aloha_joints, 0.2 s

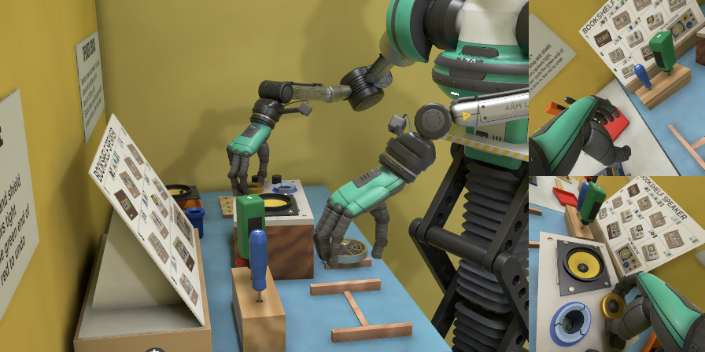R joints -14 49 8 119 50 -62 -1, 411 -325 148, 0 0 -100, 96 30 0, 43, tips 15 19 124, 24 76 125, 6 76 125, -10 40 61, -21 39 55. L joints 85 56 -98 99 69 -43 26, 541 186 204, 0 0 -100, -90 44 0, 56, tips 15 -11 124, 21 -82 125, 4 -82 125, -13 -83 122, -28 -84 109. Torso joints 373. Base. Camera 1107 858 593, -50 -81 -30, -85 53 -2
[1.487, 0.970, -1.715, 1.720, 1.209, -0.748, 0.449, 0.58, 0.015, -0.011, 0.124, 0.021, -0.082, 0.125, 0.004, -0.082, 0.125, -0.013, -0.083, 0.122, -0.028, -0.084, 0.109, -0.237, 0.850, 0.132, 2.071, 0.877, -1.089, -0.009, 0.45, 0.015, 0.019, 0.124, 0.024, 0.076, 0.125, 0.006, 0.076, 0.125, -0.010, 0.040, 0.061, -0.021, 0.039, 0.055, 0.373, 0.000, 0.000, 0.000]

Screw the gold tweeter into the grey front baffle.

[1.487, 0.970, -1.715, 1.719, 1.210, -0.748, 0.448, 0.58, 0.015, -0.011, 0.124, 0.021, -0.082, 0.125, 0.004, -0.083, 0.125, -0.013, -0.082, 0.122, -0.028, -0.084, 0.109, -0.239, 0.835, 0.131, 2.084, 0.832, -1.099, 0.043, 0.29, 0.018, 0.049, 0.116, 0.022, 0.060, 0.122, 0.006, 0.062, 0.121, -0.010, 0.041, 0.058, -0.021, 0.039, 0.053, 0.373, 0.000, 0.000, 0.000]
